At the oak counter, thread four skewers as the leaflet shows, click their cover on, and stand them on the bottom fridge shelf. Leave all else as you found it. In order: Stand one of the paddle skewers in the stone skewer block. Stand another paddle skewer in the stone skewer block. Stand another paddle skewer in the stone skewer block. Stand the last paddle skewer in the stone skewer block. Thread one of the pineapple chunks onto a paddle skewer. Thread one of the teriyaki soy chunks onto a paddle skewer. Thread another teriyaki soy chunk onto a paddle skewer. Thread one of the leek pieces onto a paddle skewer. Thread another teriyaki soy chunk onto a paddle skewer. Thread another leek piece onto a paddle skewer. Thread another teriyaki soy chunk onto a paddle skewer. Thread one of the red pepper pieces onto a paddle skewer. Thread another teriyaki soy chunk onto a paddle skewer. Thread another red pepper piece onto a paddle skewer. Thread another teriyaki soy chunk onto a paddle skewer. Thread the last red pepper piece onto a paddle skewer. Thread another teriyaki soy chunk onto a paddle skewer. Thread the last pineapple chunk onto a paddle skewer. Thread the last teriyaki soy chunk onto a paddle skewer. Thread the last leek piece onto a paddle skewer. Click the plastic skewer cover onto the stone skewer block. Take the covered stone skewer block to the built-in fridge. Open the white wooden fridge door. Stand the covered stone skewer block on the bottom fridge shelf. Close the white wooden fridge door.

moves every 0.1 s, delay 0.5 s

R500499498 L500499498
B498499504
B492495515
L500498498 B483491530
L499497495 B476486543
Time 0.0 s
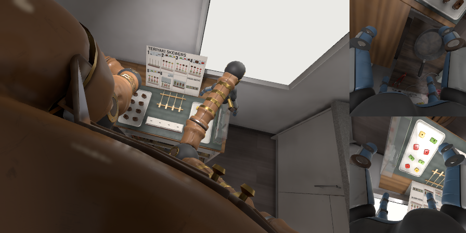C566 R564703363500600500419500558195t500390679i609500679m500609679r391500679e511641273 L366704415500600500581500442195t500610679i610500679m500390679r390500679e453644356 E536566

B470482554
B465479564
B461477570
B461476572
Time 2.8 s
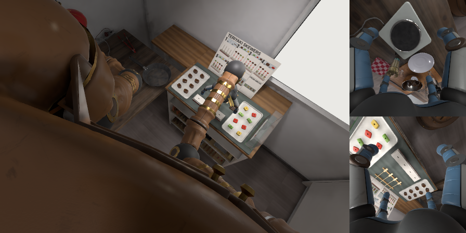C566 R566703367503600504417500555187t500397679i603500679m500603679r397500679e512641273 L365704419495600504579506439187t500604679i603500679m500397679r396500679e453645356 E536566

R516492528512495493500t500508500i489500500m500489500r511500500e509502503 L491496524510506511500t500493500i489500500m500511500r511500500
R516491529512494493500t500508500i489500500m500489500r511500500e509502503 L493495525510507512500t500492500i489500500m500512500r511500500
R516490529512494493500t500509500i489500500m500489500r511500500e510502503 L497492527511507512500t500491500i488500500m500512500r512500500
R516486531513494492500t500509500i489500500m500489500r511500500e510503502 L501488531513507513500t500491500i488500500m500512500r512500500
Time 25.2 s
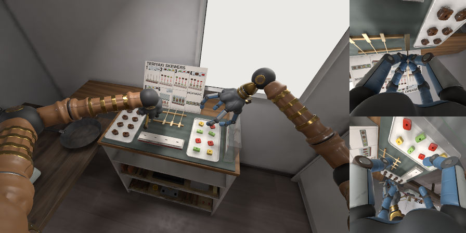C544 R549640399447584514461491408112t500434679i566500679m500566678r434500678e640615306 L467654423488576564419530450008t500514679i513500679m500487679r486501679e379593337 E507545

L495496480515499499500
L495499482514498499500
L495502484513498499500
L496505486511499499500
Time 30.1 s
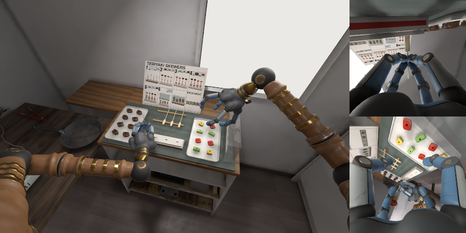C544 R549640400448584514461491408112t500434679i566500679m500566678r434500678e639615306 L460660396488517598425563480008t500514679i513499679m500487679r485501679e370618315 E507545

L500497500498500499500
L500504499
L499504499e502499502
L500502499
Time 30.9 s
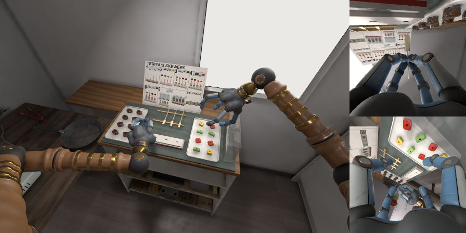C544 R550640400448584514461491408112t500434679i566500679m500566678r434500678e639615306 L460654397488523596426563476008t500514679i513499679m500487679r486501679e368615315 E507545

L500502500
L500504500
L501505500
L501504500
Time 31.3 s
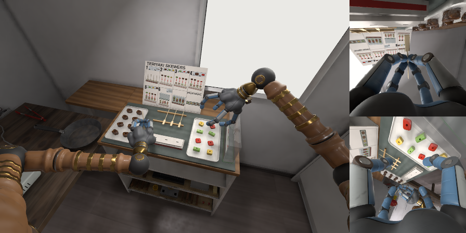C544 R550640400448584514461491408112t500434679i566500679m500566678r434500678e639615306 L460655397488523597426563476008t500514679i513499679m500487679r486501679e368615316 E507545

L500504499
L500504499
L500504499
L500504499
L500503499
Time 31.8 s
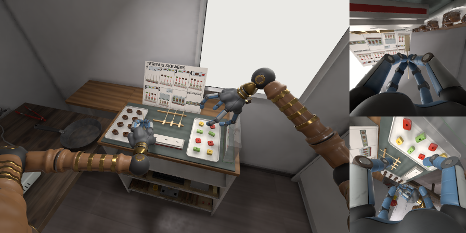C544 R550640400448584514461491408112t500434679i566500679m500566678r434500678e639615306 L460657398488523597426563476008t500514679i513499679m500487679r486501679e368615316 E507545

L500503499
L500502499
L500502499
hold
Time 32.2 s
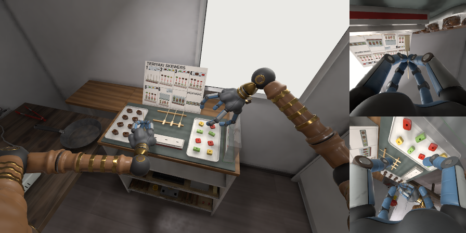C544 R550640400448584514461491408112t500434679i566500679m500566678r434500678e639615306 L460659398488523597426563476008t500514679i513499679m500487679r486501679e369616315 E507545

L500501499
hold
hold
hold
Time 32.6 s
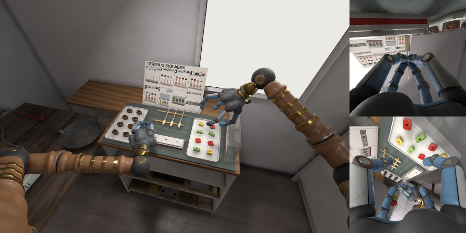C544 R550640400448584514461491408112t500434679i566500679m500566678r434500678e639615306 L460660398488523597426563476008t500514679i513499679m500487679r486501679e369617315 E507545

L499495498
L499490498
L499485498
L499484498e499493504
L500487498e500494504
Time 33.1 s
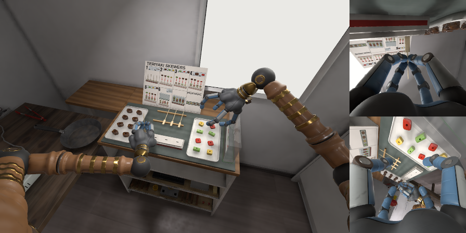C544 R549640400448584514461491408112t500434679i566500679m500566678r434500678e639615306 L460661398488523597426563476008t500514679i513499679m500486679r486501679e369617315 E507545

L501491499501500500500e501497503
L500498499
L499503499
L499504499
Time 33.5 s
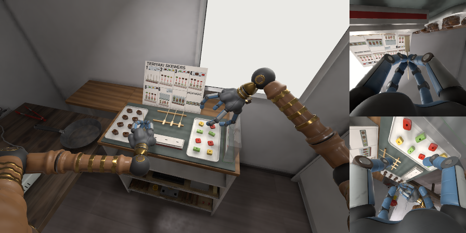C544 R550640400448584514461491408112t500434679i566500679m500566678r434500678e639615306 L460657398488523597426563476008t500514679i513499679m500487679r486501679e368616315 E507545

L500502499
hold
hold
L500500499
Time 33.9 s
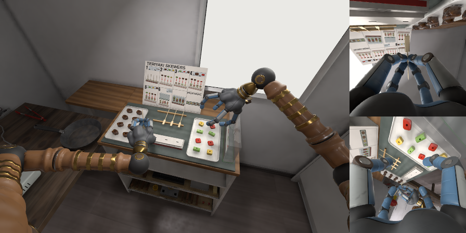C544 R549640400448584514461491408112t500434679i566500679m500566678r434500678e639615306 L460654398488523597426563476008t500514679i513499679m500487679r486501679e368614316 E507545

hold
hold
hold
L500502499
L500504499
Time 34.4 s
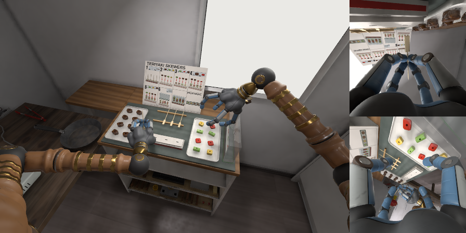C544 R550640400448584514461491408112t500434679i566500679m500566678r434500678e639615306 L460655398488523597426563476008t500514679i513499679m500487679r486501679e368615316 E507545

L500505499
L500505499
L500504499
L500504499
L500504499
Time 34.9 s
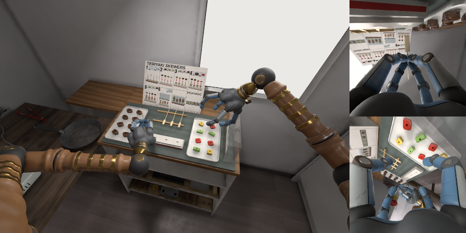C544 R550640400448584514461491408112t500434679i566500679m500566678r434500678e639615306 L460656398488523597426563476008t500514679i513499679m500487679r486501679e368615315 E507545

L500504499
L500503499
L500503498
L500503498
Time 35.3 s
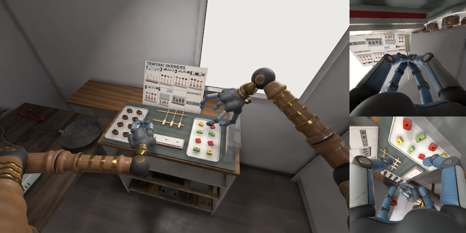C544 R550640400448584514461491408112t500434679i566500679m500566678r434500678e639615306 L460658398488523597426563476008t500514679i513499679m500487679r486501679e369616315 E507545

L500502499
hold
L500500499
L500500499
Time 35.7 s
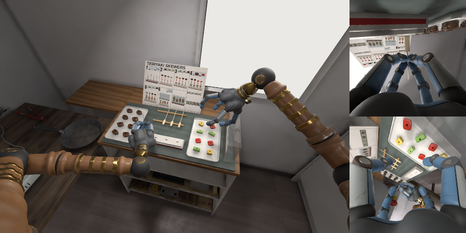C544 R550640400448584514461491408112t500434679i566500679m500566678r434500678e639615306 L460660398488523597426563476008t500514679i513499679m500487679r486501679e369617315 E507545

hold
hold
L499500498502500499500
L499501497505500499500
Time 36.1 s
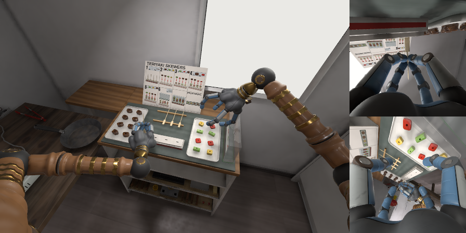C544 R550640400448584514461491408112t500434679i566500679m500566678r434500678e639615306 L460662398488523597426563476008t500514679i513499679m500487679r486501679e369618314 E507545

L499502496506500499500e503505500
L499502495507500499500e503505500
L499502495507500499500
L499504494507500498500
L499505495506500499500
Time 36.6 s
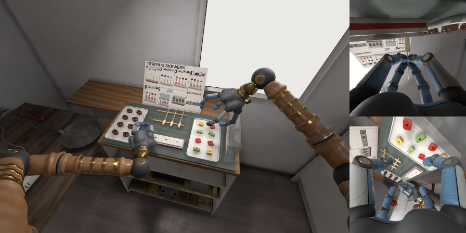C544 R549640400448584514461491408112t500434679i566500679m500566678r434500678e639615306 L460662397488522597426563477008t500514679i513499679m500487679r486501679e369618314 E507545

L499505496505500499500
L500505497
L500505498501500500500
L500504499
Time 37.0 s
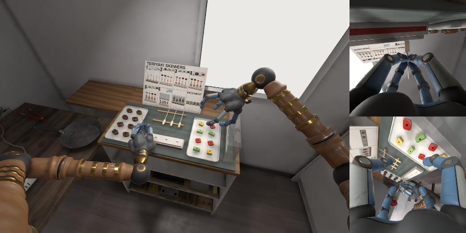C544 R549640400448584514461491408112t500434679i566500679m500566678r434500678e639615306 L459662396488512599427566483008t500514679i513499679m500487679r486501679e370620313 E507545

L500503499
hold
hold
Li499502499m499502499
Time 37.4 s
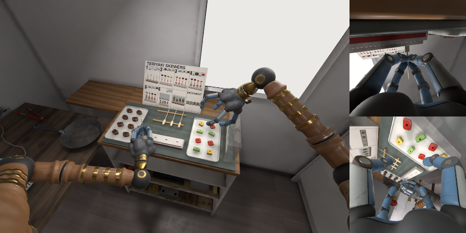C544 R550640400448584514461491408112t500434679i566500679m500566678r434500678e639615306 L459665395489506599428569488008t500514679i513499679m500487679r486501679e371623312 E507545

Lt500499500i500501500m500501500r501499500
Lt500501500i501500500m500499500r499500500
Lt500502500i501500500m500499500r498500500
Lt500503500i502500500m500498500r498500500
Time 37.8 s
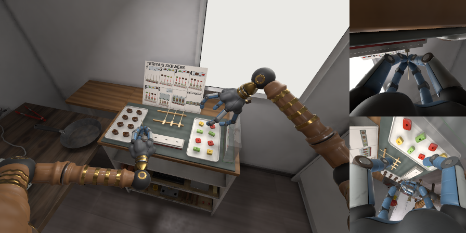C544 R549640400448584514461491408112t500434679i566500679m500566678r434500678e639615306 L459666394489505599428569488008t500514679i513499679m500486679r486501679e371624312 E507545

Lt500503500i503500500m500497500r497500500
Lt500505500i507501500m500494500r495500500
Li506501500
hold
Lm500498500
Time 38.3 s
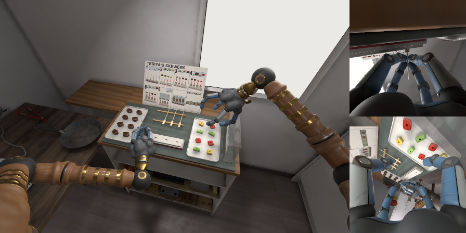C544 R550640400448584514461491408112t500434679i566500679m500566678r434500678e639615306 L459666394489505599428569488010t500515679i514499679m500485679r485501679e371624312 E507545

L500499498r500499500
L501497491i501501500
L503495483i500501500
L509490480496501499500
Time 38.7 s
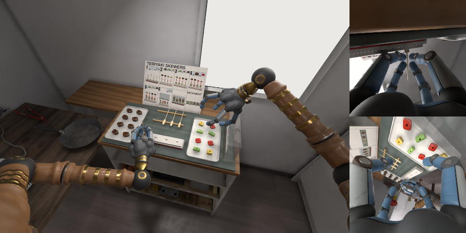C544 R550640400448584514461491408112t500434679i566500679m500566678r434500678e639615306 L459666394489505599428569488019t500520679i519499679m500481679r480501679e371624311 E507545

L517486481491502499500e501496505
L523483487487503498500
L527482494484504497500
L526483501482504498500
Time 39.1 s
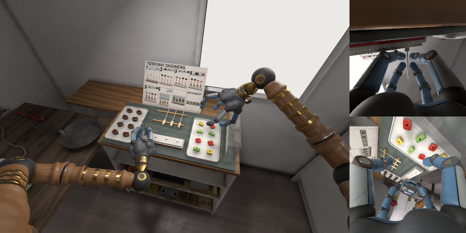C544 R550640400448584514461491408112t500434679i566500679m500566678r434500678e639615306 L459666392489505599428569488022t500520679i521500679m500479679r479500679e371624311 E507545

L521486508482504500500
L516491516482504502500e508486520
L512494522482503503500e510483523
L509496526482502504500e512482524
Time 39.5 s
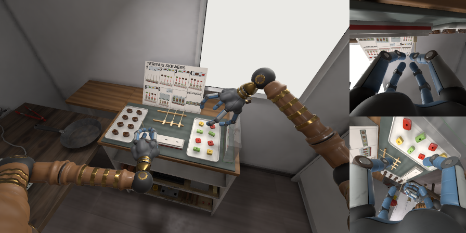C544 R550640400448584514461491408112t500434679i566500679m500566678r434500678e639615306 L468660386493521598429568480022t500520679i521500679m500479679r479500679e371623312 E507545

L508497529482502505500e514481525
L508498529482502504500e515479526
L507498530482502504500
L507498530482502504500
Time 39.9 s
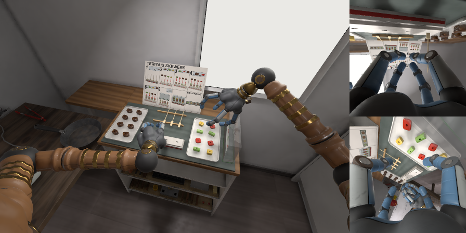C544 R549640400448584514461491408112t500434679i566500679m500566678r434500678e639615306 L476656391497547588428560466022t500520679i521500679m500479679r479500679e374620319 E507545

L507499530482502504500
L507501529482502504500
L507502528482502504500
L506504527483502504500e530482523
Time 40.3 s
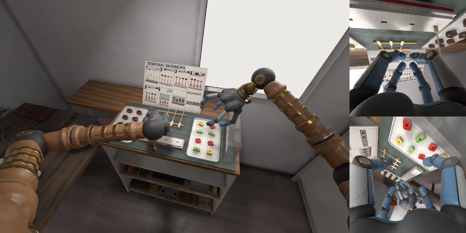C544 R549640400448584514461491408112t500434679i566500679m500566678r434500678e639615306 L480657403495569573423544453022t500520679i521500679m500479679r479500679e380612329 E507545

L506505526484502504500e531483521
L505506523485502503500e533487519
L504506521487501503500
L504507519488501503500
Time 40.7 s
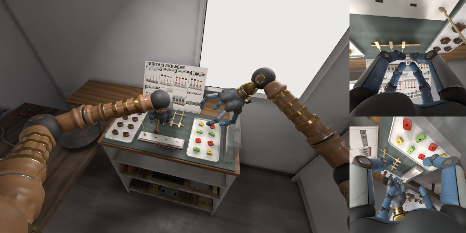C544 R549640399448584514461491408112t500434679i566500679m500566678r434500678e639615306 L483658416492586551420525446022t500520679i521500679m500479679r479500679e390603340 E507545

L504506518489501503500
L503506516490501502500
L502506514491501502500
L502506511493501502500
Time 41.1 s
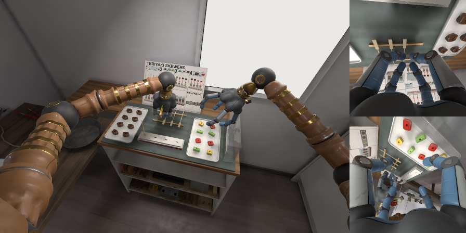C544 R549640399448584514461491408112t500434679i566500679m500566678r434500678e639614305 L485661426488595529417507444022t500520679i521500679m500479679r479500679e403596349 E507545

L502506508494501502500
L501508506
L500510505
L499510503500500500500
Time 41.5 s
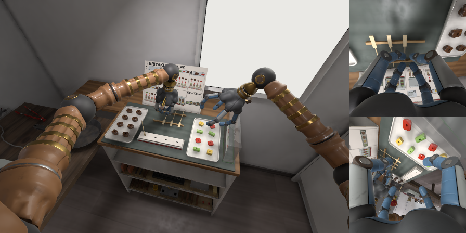C544 R549640399448584514461491408112t500434679i566500679m500566678r434500678e639614305 L486664434485598511416494445022t500520679i521500679m500479679r479500679e417593355 E507545

L500508501
L500505500
L500502499
L499500499
